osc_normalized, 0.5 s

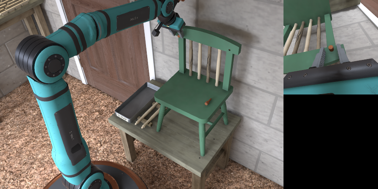R 705 -263 516, 46 -18 -87, 36 93 -1, 35. Camera -439 -550 1242, 67 30 -68, 32 -94 -11

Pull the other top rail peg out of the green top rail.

[0.007, -0.003, -0.011, 0.008, -0.011, 0.000, 1.00]
